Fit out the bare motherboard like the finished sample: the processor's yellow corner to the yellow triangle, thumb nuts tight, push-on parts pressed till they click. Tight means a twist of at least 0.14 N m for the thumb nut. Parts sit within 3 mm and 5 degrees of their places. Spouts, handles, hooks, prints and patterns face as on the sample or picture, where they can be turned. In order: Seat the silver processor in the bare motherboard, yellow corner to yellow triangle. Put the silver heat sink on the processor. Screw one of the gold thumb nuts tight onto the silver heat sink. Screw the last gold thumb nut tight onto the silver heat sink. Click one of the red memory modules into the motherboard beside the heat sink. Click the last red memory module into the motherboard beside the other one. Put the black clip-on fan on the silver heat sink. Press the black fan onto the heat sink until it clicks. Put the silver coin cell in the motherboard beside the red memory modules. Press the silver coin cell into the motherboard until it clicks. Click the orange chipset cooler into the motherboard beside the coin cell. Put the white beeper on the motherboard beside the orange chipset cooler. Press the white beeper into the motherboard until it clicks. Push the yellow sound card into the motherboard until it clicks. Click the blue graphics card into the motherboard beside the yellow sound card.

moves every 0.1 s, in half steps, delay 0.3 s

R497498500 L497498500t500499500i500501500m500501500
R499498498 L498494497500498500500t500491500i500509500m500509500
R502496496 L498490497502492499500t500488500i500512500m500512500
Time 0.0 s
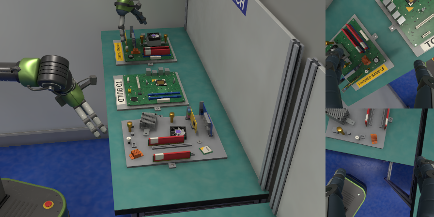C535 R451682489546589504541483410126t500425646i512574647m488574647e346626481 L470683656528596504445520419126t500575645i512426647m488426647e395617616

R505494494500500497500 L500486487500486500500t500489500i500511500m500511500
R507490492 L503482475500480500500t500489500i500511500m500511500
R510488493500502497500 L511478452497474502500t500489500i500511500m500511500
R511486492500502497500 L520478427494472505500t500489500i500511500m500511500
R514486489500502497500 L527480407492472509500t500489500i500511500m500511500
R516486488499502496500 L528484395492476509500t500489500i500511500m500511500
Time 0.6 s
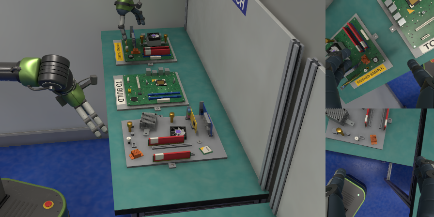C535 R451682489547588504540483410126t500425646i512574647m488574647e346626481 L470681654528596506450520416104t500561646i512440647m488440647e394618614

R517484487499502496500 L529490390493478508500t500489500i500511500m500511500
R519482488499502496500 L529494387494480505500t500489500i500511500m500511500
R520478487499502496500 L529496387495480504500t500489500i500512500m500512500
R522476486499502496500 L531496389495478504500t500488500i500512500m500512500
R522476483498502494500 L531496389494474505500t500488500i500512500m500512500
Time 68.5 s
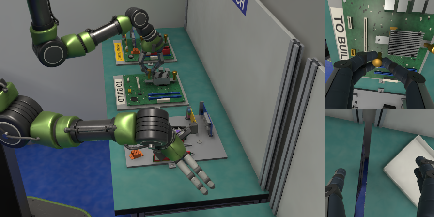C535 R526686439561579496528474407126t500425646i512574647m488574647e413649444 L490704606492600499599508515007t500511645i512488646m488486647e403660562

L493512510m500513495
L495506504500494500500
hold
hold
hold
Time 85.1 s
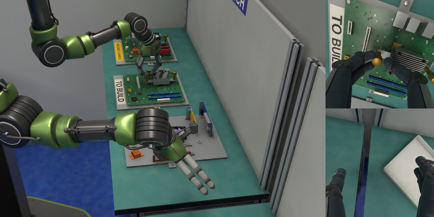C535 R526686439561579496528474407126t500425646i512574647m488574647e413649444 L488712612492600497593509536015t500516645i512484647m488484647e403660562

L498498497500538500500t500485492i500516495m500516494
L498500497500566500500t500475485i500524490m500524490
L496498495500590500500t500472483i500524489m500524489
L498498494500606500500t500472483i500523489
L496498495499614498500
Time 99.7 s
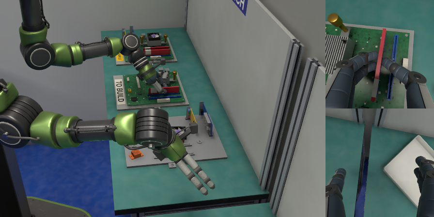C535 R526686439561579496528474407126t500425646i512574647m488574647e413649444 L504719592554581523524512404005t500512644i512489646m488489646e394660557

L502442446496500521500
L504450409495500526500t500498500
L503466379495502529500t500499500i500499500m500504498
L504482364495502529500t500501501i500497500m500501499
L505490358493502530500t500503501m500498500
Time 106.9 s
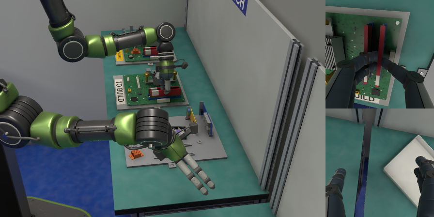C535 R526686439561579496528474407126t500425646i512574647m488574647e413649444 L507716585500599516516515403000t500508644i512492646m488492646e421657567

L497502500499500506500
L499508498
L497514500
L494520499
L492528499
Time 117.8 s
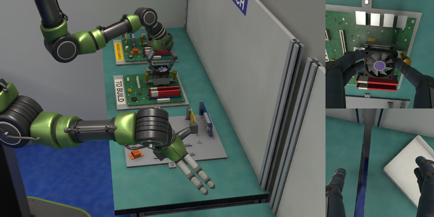C535 R526686439561579496528474407126t500425646i512574647m488574647e413649444 L502707616498600499599502515051t500535644i512467646m488467647e413659568

hold
hold
L497504500
L494508499500498503500
L494512499
L496512498
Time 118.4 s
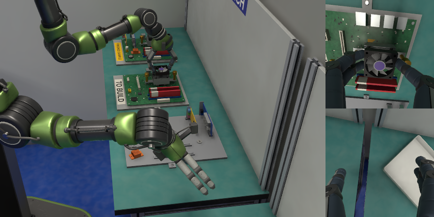C535 R526686439561579496528474407126t500425646i512574647m488574647e413649444 L502707617498600500599502516051t500535644i512467646m488467647e412659568

L497512500
L497514500
L496518498
L493524498
L492526496
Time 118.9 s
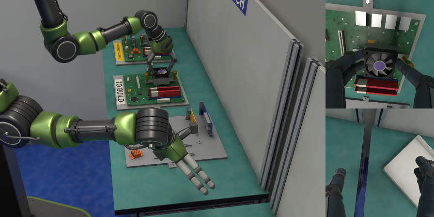C535 R526686439561579496528474407126t500425646i512574647m488574647e413649444 L501710616497600499598503517051t500535644i512467646m488467647e412659568

L491530494t500469490
L491532494
L491530494
L492524496
L495518496
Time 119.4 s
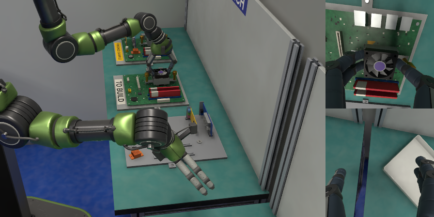C535 R525686439561579497528474407126t500425646i512574647m488574647e413649444 L501712617498600500599502517051t500535644i512467646m488467646e412659568

L496506498
L500496500
L500494500
hold
hold
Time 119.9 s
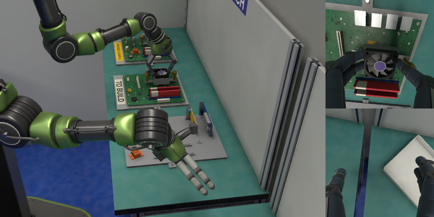C535 R526686439561579497528474407126t500425646i512574647m488574647e413649443 L501711616497600500599503517051t500536644i512468646m488467646e412659568

hold
L496506498502500499500
L493514498
L491524494
L488534494
L488538494
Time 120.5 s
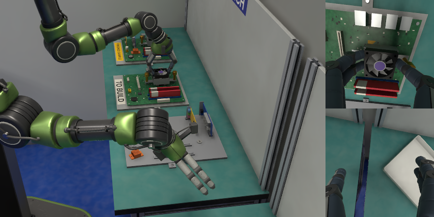C535 R526686439561579496528474407126t500425646i512574647m488574647e413649444 L501711616497600499598503517051t500536644i512467646m488467646e412659568

L488540494
L488542494
L491540494t500466489i500524494m500525494
L492530496
L495518496
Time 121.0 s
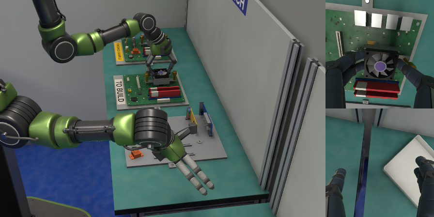C535 R525686439561579497528475407126t500425646i512574647m488574647e413649444 L501712616499600501599501517051t500537644i512468645m488468645e412659567

L497506500
L500496500
L498494501
hold
hold
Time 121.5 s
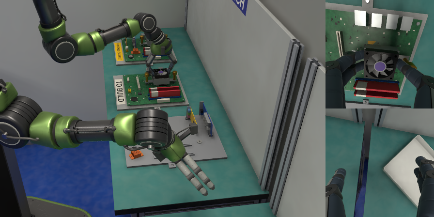C535 R526686439561579497528475407126t500425646i512574647m488574647e413649443 L501712616498600501599502517051t500536644i512468645m488467645e412659567

hold
hold
hold
Lt500483497i500514498m500514498
Lt500499500i500501500m500500501
Lt500501500i500499500m500499500
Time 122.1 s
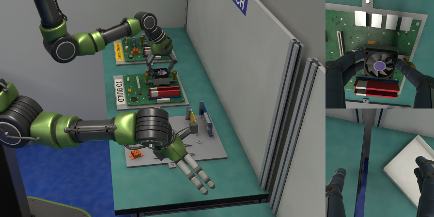C535 R526686439561579496528474407126t500425646i512574647m488574647e413649444 L501711616497600500598503517052t500535644i512467646m488466646e412659568

Lt500502500i500498500m500498500
Lt500503500i500497500m500497500
L499498498t500502500m500498500
L499492498499500506500
L500484500498500511500i500498500m500498500
L500476500497500520500t500500501i500498500
L499472498495500524500t500501501
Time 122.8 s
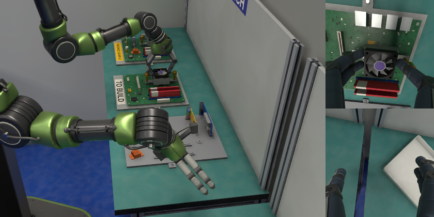C535 R526686439561579496528474407126t500425646i512574647m488574647e413649444 L501711617497600500598503517059t500539644i512463646m488463647e412659568

L488474494497500522500m500499500
L473480488498500517500
L459488483
L451494479
L457500483
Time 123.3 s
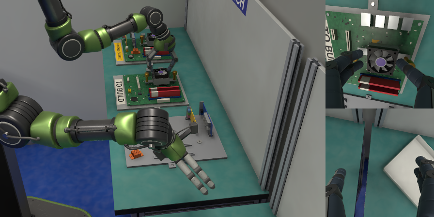C535 R526686439561579496528474407126t500425646i512574647m488574647e413649444 L501707616485599498597515517062t500540645i512461646m488461647e417658570

L465506487t500493500
L473512488t500487501
L479518489t500481501
L479526489t500477501
L477534487t500474500
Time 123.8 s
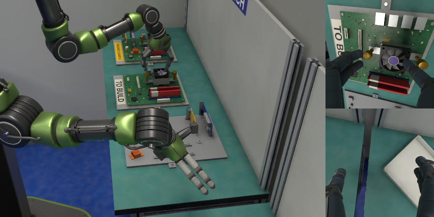C535 R526686440561579496528474408126t500425646i512574647m488574647e413649444 L495706614483599499597517517076t500554645i512461646m488461647e413659568

L476536488t500471499
L476536488t500468499
L475536487494502512500t500465498
Lt500463497
Lt500461497
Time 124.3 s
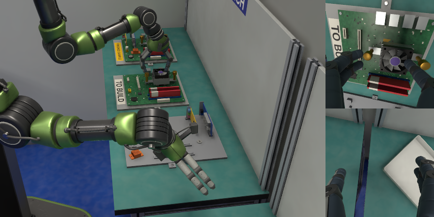C535 R526686439561579496528474407126t500425646i512574647m488574647e413649444 L494707614486599500597514518077t500555645i512461646m488461647e411659567

Lt500459496
hold
Lt500459495
hold
Lt500459494
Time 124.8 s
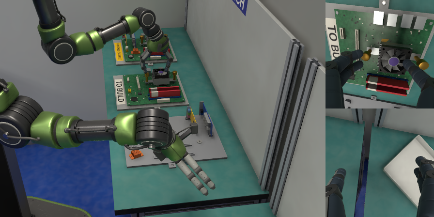C535 R526686439561579496528474407126t500425646i512574647m488574647e413649444 L495707614489599500598511518074t500552645i512461646m488461647e410659566

hold
Lt500458493
hold
L466534485
L463538485
L463540485
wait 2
L463540485
hold
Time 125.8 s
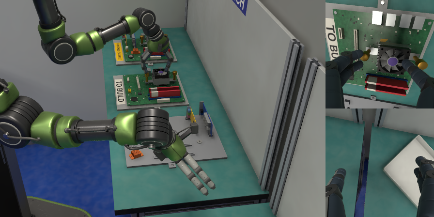C535 R526686439561579496528474407126t500425646i512574647m488574647e413649444 L495708614489599500598510518073t500551644i512461646m488461647e410659566

hold
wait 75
L473532488
L483524491
L494516495
L500508497
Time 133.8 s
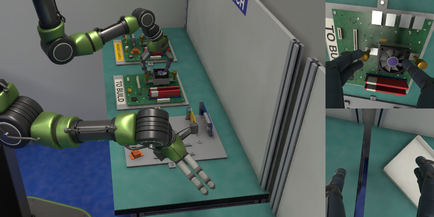C535 R526686439561579496528474407126t500425646i512574647m488574647e413649444 L495708614490600501598510518072t500551644i512461646m488461647e409659566

L504500499
L506494501
L500488500t500470494
L490482497
L475484494
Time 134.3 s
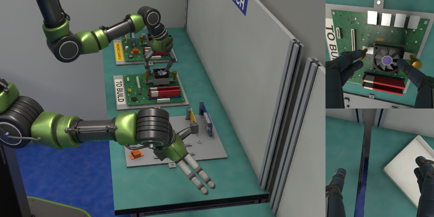C535 R526686440561579496528474408126t500425646i512574647m488574647e413649444 L499707615485599499597515517061t500539645i512461646m488461647e414659568

L463492491t500480495
L453502488t500482496
L449510486t500483497
L452518486t500481497
L457526487t500479497
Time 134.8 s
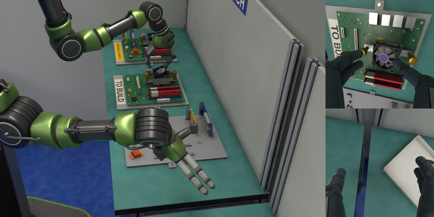C535 R526686439561579496528474407126t500425646i512574647m488574647e413649444 L499703615484599498597516517056t500534644i512461646m488461647e416658570

hold
Lt500472496
hold
Lt500467495
Lt500466495
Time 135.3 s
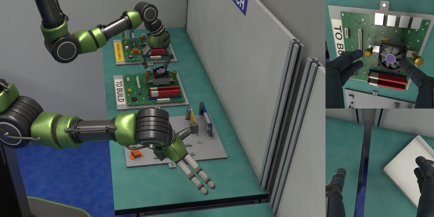C535 R526686439561579496528474407126t500425646i512574647m488574647e413649444 L495703614486599499598514517068t500546646i512461646m488461647e412659568

Lt500465494
hold
Lt500465494
Lt500464493
hold
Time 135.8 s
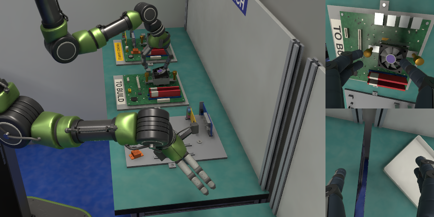C535 R526686439561579496528474407126t500425646i512574647m488574647e413649444 L495703614486599499598514517069t500547646i512461646m488461647e412659567

hold
L480518493t500464493
L488512494
L498506497
L504502499t500466493
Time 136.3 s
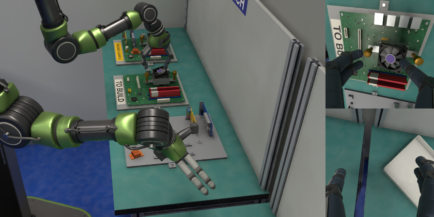C535 R526686439561579496528474407126t500425646i512574647m488574647e413649444 L495703614487599499598513517068t500546645i512461646m488461647e412659567

L504506499
L502510499
L497512500t500476494
L493516498t500480495
L493518498t500483496
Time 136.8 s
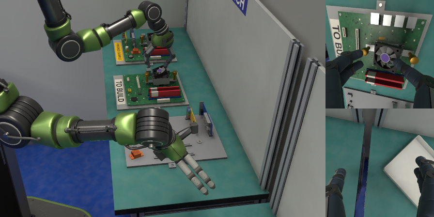C535 R526686440561579496528474408126t500425646i512574647m488574647e413649444 L498702615484599498597516517055t500533644i512461646m488461647e416658569

L490520497t500486497
L490520497t500488498
L493520498t500491499
L495516496t500492500
L496508498t500493500
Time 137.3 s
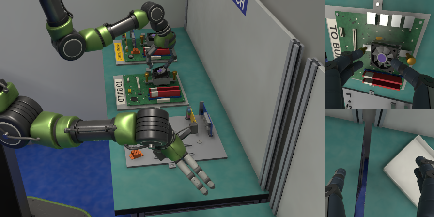C535 R526686439561579496528474407126t500425646i512574647m488574647e413649444 L500703615483599498597517517051t500529643i512461646m488461647e418658570

L496496498t500494500
L493486498t500496500
L481484495t500498500
L468488491t500499500
L456494488t500501500
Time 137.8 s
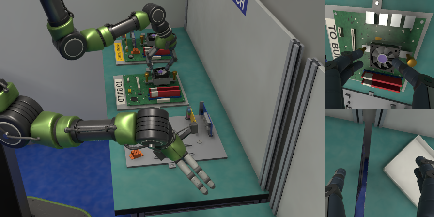C535 R526686440561579496528474408126t500425646i512574647m488574647e413649444 L500705615482598498597518517053t500532645i512461646m488461647e419657571

L449502486t500499499
L455510487t500496499
L464520490t500491499
L476522491t500485499
Lt500481499
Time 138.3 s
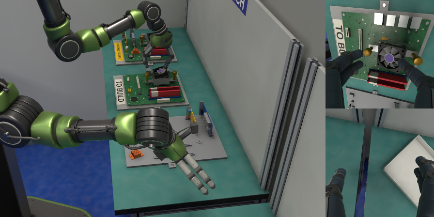C535 R526686440561579496528474408126t500425646i512574647m488574647e413649444 L496702614483599498597517517068t500546646i512461646m488461647e415658569

Lt500477499
Lt500474499
Lt500472499
Lt500469498
Lt500467498
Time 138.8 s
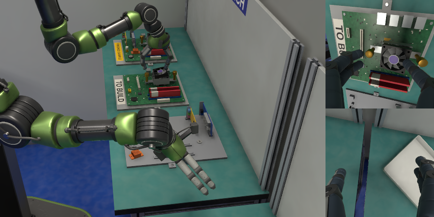C535 R526686439561579496528474407126t500425646i512574647m488574647e413649444 L494704614484599498597516517074t500553645i512461646m488461647e412659567

Lt500466497
Lt500464496
Lt500464495
Lt500463494
Lt500463494
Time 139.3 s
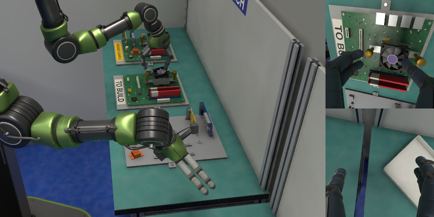C535 R526686439561579496528474407126t500425646i512574647m488574647e413649444 L495703614485599499597515517072t500550645i512461646m488461647e412659567

Lt500463494
hold
Lt500463493
L482514493
L492512496
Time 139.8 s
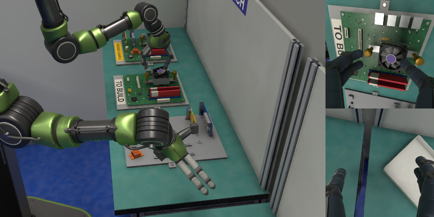C535 R526686439561579496528474407126t500425646i512574647m488574647e413649444 L495703614486599499598514517069t500547645i512461646m488461647e412659567

L500510497t500464493
L504508499
L504510499
L502514499
L499516498t500478495
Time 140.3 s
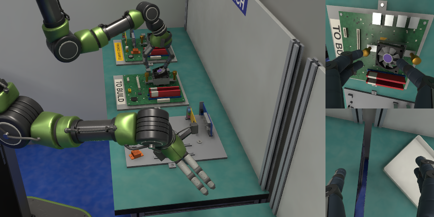C535 R526686439561579496528474407126t500425646i512574647m488574647e413649444 L497702614485599499597515517060t500539645i512461646m488461647e414659568

L496520498t500481496
L493520498t500485497
L495520496t500488498
L496518498t500490499
L502514499t500492499
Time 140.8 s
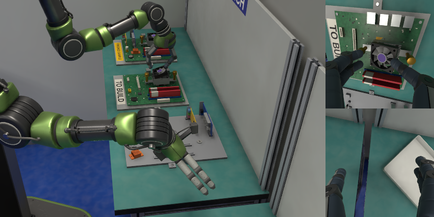C535 R526686439561579496528474407126t500425646i512574647m488574647e413649444 L500703615484599498597517517050t500529644i512461646m488461647e418658570

Lt500493499
Lt500495500
Lt500498500
Lt500500501
Lt500501500
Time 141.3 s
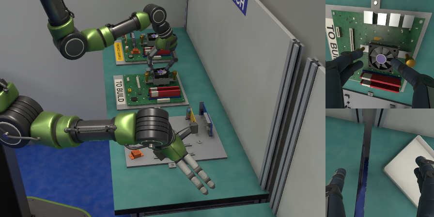C535 R526686440561579496528474408126t500425646i512574647m488574647e413649444 L501706615482598498597518517051t500529644i512461646m488461647e419657571

Lt500503500
Lt500504500
Lt500505500
Lt500506500
Lt500503500i500502500m500502500
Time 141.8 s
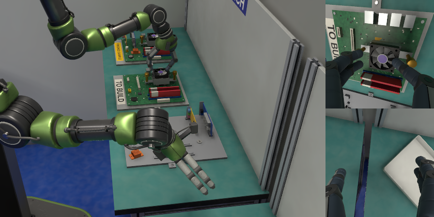C535 R526686439561579496528474408126t500425646i512574647m488574647e413649444 L501706615481598497597519517054t500533645i512461646m488461647e419657571

Lt500507500i500496500m500496500
Lt500506500
hold
hold
hold
